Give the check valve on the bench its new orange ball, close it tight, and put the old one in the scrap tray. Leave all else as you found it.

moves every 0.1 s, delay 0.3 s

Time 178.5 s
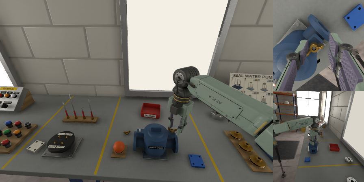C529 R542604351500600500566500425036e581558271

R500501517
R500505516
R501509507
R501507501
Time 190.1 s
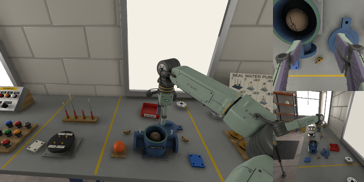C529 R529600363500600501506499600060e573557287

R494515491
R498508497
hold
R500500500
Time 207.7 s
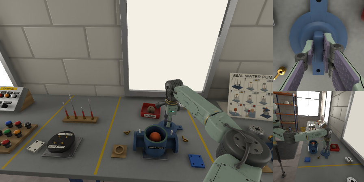C529 R546631388500600500506500600016e568576300

R500478500
R500460500
R500445500
R499440500
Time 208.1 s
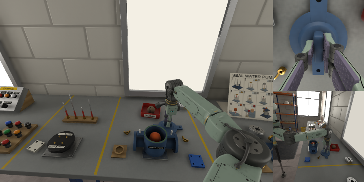C529 R546631388500600500506500600016e568576300

R499441499500500500500
R495446493
R487453481
R478467469
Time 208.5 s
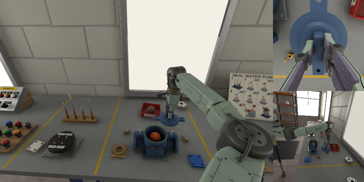C529 R546612388500600500506500600016e566566301

R474483461
R470494456
R469497456
R470497457
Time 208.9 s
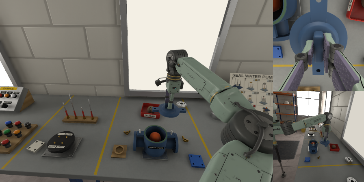C529 R541593381500600501506499600016e566557297

R473498461e510502485
R479502469e508505490
R486509480e506506494
R493510490e504505497
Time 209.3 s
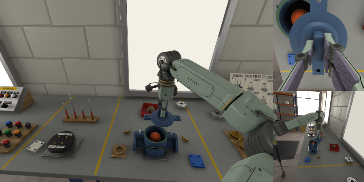C529 R528592362500600501506499600016e572555287

R497505497e502503499
R499499499
hold
hold
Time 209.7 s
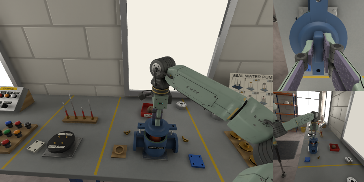C529 R522596353500600500506500600016e575558284

hold
R500498500
R499500500
R499505500
R500508500
R501509499
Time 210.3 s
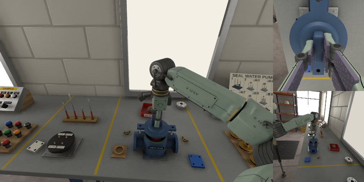C529 R522597353500600500506500600016e575558284

R500509499
R499509500
R499508500
R500504499
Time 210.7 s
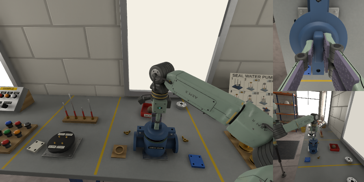C529 R522601353500600500506500600016e576560284

hold
hold
hold
R500500500500500500518
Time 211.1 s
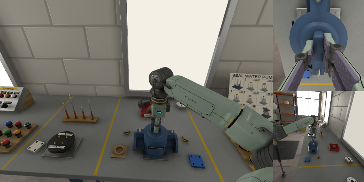C529 R521605353500600500506500600016e577562284

hold
hold
hold
hold
